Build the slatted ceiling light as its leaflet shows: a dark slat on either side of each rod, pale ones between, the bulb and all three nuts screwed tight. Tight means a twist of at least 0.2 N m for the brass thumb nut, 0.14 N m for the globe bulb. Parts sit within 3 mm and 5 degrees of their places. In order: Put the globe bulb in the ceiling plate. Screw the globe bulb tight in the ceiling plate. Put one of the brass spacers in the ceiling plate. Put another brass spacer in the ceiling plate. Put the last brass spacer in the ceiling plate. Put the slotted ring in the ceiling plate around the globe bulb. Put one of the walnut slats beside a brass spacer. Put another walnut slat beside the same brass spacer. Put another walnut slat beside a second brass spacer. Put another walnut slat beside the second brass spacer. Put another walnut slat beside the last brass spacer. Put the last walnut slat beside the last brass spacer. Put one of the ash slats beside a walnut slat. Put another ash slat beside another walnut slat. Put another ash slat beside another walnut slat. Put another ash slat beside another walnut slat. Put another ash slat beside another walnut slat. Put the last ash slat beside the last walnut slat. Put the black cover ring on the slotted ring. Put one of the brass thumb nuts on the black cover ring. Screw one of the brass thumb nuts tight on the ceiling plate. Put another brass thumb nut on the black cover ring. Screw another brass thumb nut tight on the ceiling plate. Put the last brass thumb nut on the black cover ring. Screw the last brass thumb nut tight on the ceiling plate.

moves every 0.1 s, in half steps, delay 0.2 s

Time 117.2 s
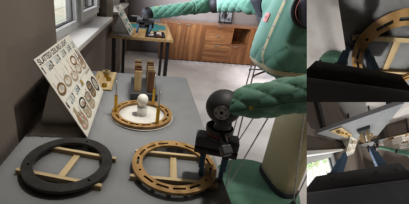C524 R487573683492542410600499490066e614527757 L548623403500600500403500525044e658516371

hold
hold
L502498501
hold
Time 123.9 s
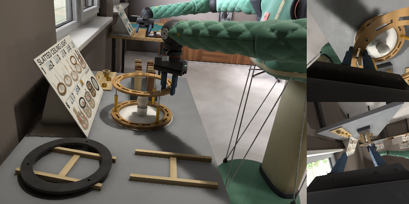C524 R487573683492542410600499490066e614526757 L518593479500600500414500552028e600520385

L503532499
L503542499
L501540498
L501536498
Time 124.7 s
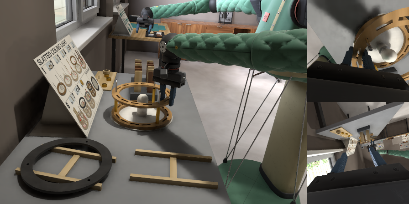C524 R487573683492542410600499490066e614526757 L518604479500600500414500552028e599524385

L501498498500500500516
hold
hold
hold
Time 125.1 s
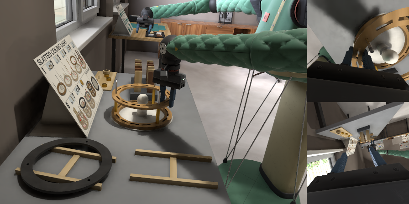C524 R487573683492542410600499490066e615526757 L518605479500600500414500552028e599524386

L503494499
L503476499
L502454501
L499428508502504501500
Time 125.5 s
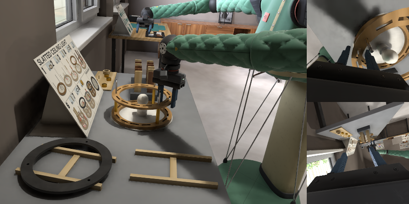C524 R487573683492542410600499490066e614526757 L518605479500600500414500552044e599524386

L496412522502512501493
L489412547500524500500
L484420573500534500487e425474541
L480436589500542500500e414474550
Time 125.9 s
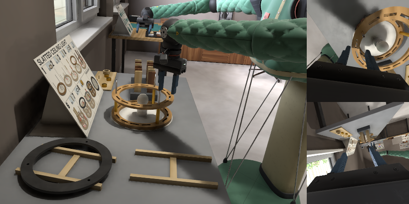C524 R487573683492542410600499490066e615526757 L517589483499600500418499557043e599520385

L478442596500546500495
L479448599500546500500
L479448599500546500500
L479448599500548500500
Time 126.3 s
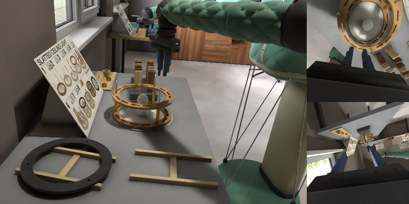C524 R487574683492542410600499490066e614527757 L513577502500600500438500579026e583515394

L477450598500548500500e412482577
Re485506495 L477460598502546501500e417482581
L478476596502544501500e421490582
Re487514495 L484506579500538500500e436508570
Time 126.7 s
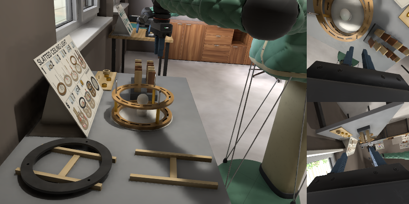C524 R487573683492542410600499490066e615526757 L508566523500600499469501595026e566511408

L488528557500528500500e453516553
L495546530502516501500
L498536510502506501500
L502526501
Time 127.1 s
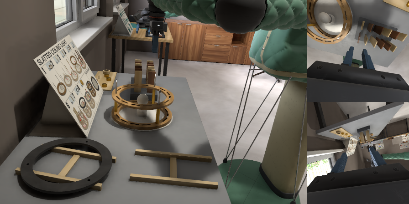C524 R487574683492542410600499490066e615526757 L504570538500600499493501600026e554511421

hold
hold
hold
hold
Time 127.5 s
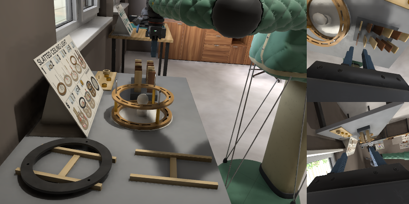C524 R487573683492542410600499490066e615526757 L504574539500600500494500600026e553514422

L503498497
L503506497
L503520497
L501542498
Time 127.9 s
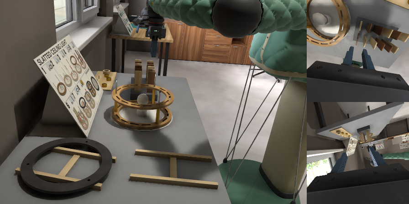C524 R487573683492542410600499490066e615526757 L504574539500600500494500600026e553514422

L501564498
L501574498
L503570499e493536514
L503558499e493528512
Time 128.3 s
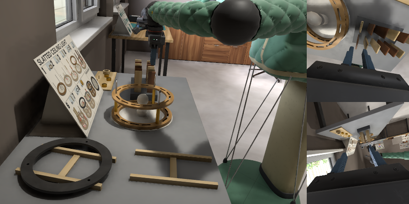C524 R487573683492542410600499490066e615526757 L504585539500600500494500600026e553518423

L503546499
L501526498
hold
L503500497
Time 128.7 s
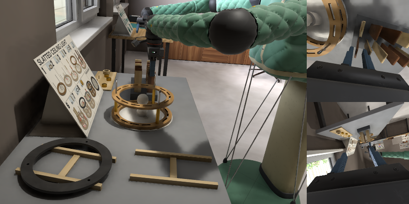C524 R487573683492542410600499490066e615526757 L503597539500600500494500600026e553524424

L503498497500500500474
hold
hold
hold
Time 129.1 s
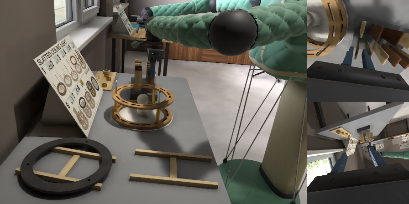C524 R487573683492542410600499490066e615526757 L503597539500600500494500600016e553525423

hold
hold
L503476499
L503452499
L499422496
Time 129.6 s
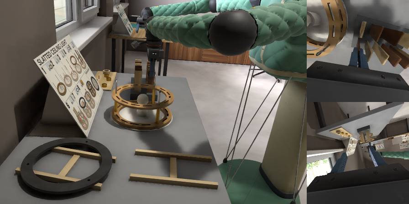C524 R487573683492542410600499490066e615526757 L503597539500600500494500600004e553525424

L498402489e499456496
L493392472500498500500e507450486
Re485514495 L487400453500496500500e517452476
L484416428500496500500e528466463
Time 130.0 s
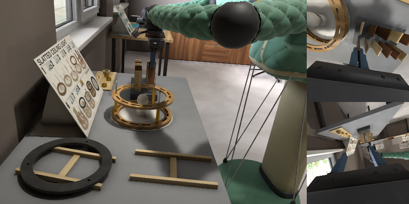C524 R487573683492542410600499490066e615526757 L503583538500600500494500600004e553519422

Re487508495 L478428413500496500500e537470458
L481446401500496500500e545480453
L483454394500494500500e550484450
L488462391500494500500e551488453
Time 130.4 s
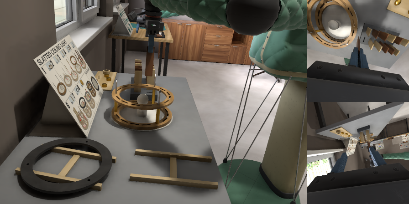C524 R487573683492542410600499490066e615526757 L499566525500600500491500600004e560509413

L494464387500494500500
L501470386498494499500
L505470387500494500500
L511476389500496500500e560494458
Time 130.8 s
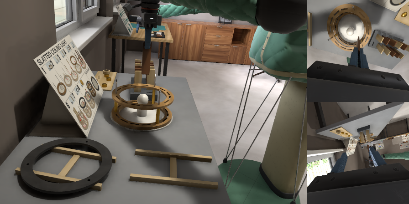C524 R487573683491542410600499490066e615526757 L496558503500600501487499599004e573506402

L517486389500494500500
L519506401
L519534418498496499500
L513562447
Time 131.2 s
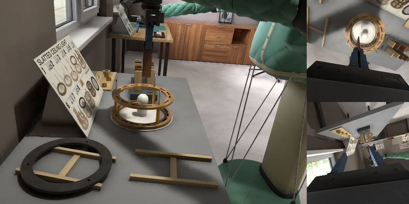C524 R487573683492542410600499490066e615526757 L498553480500600501483499599004e589505391

L508578473500498500500
L503572491e495522502
L501550496
L503524499
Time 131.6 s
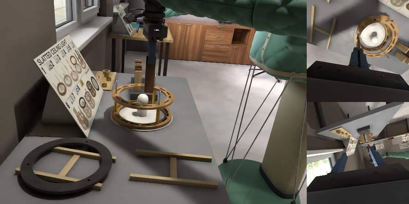C524 R487573683491542410600499490066e615526757 L500565468500600500481500598004e597511386

L505508498
hold
L503498499
hold
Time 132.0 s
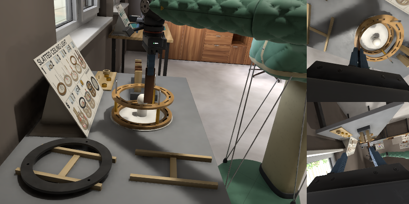C524 R487573683492542410600499490066e614526757 L501572467500600500481500598004e598512386

hold
hold
L502498501
hold
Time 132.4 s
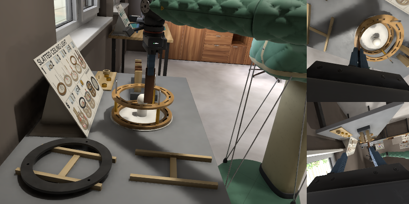C524 R487573683492542410600499490066e614526757 L501572467500600500481500598004e597512386

hold
hold
L499508497
L499518496
L501520496
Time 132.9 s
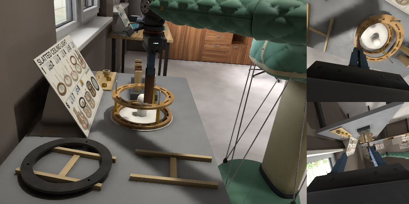C524 R487573683492542410600499490066e615526757 L500572468500600500481500598004e597512386

L501516496
L503508499
hold
hold
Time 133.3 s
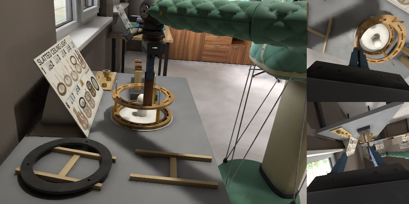C524 R487573683492542410600499490066e614526757 L500576467500600500481500598004e597514386

hold
hold
hold
L503498497
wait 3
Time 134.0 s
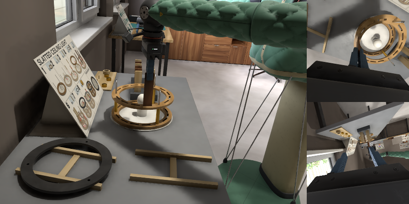C524 R487573683492542410600499490066e614526757 L500576467500600500481500598004e597514386

L503516499
L503540499
L501564496
L501574496e486522508
L503566499
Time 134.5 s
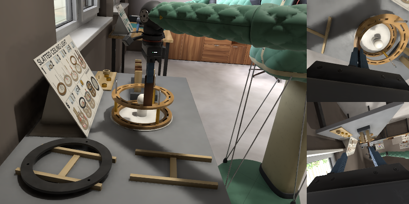C524 R487573683492542410600499490066e614526757 L500580467500600500481500598004e597516386

L503544499499500502500
L503532499
L503524499
L503512499
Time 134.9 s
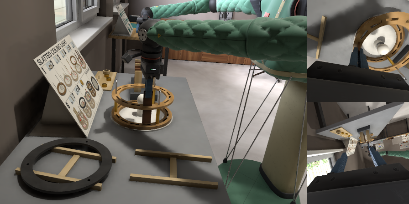C524 R487573683492542410600499490066e615526757 L500594467500600500481500598004e596519386

hold
hold
L503498499500500500516
hold
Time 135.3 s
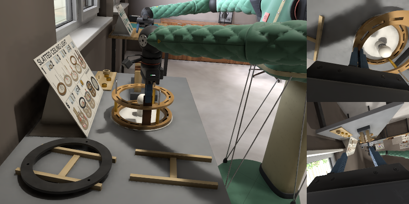C524 R487573683492542410600499490066e615526757 L500597467500600500481500598004e596521387

hold
hold
L501494498
L501476498
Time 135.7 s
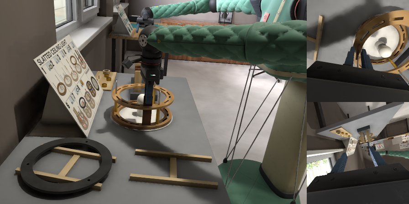C524 R487573683492542410600499490066e615526757 L500597467500600500481500598020e596521387

L502454501
L502426507
L499410521500502500503e479474510
L494412551e458470521
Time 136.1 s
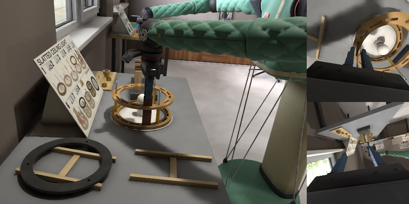C524 R487573683492542410600499490066e615526757 L500591468500600500481500598020e596519386

L488430579500504500504
L486456601500506500500
L484472609500506500500
L485486612501504498500e408498566
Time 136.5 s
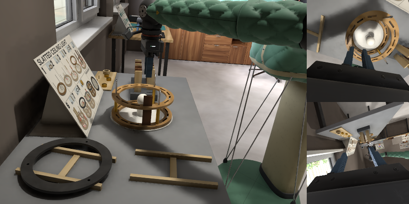C524 R487573683492542410600499490066e615526757 L498575480500600500483500599024e590514390

L484490613500504500500e411498568
L485490616500506500500e408498577
L485492616500506500500e414504577
L484494613502506501500e417504582
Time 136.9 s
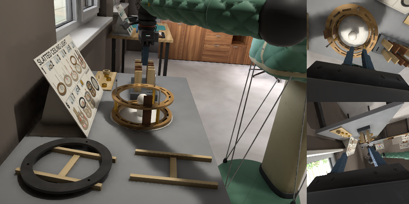C524 R487573683492542410600499490066e614526757 L494572504500600500487500599024e573513401

L485494612502506501500e423500583
L487504612
L486512610499504502500
L487540593499504502500
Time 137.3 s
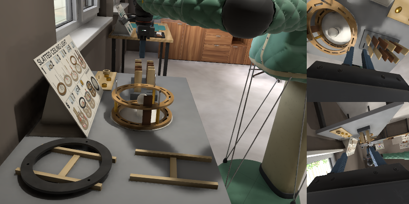C524 R487574683492542410600499490066e615527757 L491572528501600500491500600024e557512417

L491558567502504501500
L497560537
L501550515e487528525
Re483510494 L504524501
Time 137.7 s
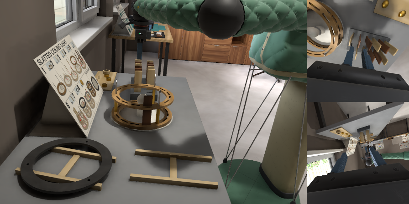C524 R487574683492542410600499490066e615526757 L488581546501600500494500600024e546517432

L503504499
hold
hold
L501498498
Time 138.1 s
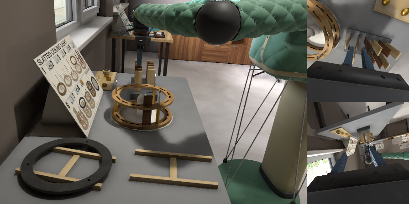C524 R487573683492542410600499490066e615526757 L488586547500600500494500600024e545521434

hold
L501498496
L501498496
hold
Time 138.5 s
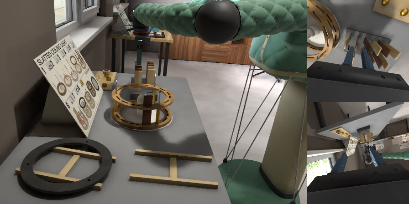C524 R487573683492542410600499490066e615526757 L488586547500600500494500600024e545520434

hold
L501510498
L501522498
L503536497
L503540497e493518514
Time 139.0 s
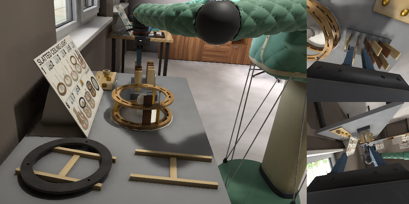C524 R487573683492542410600499490066e615526757 L488587547500600500494500600024e545521434

L503538499e492518516
L501526498
L503512499
hold
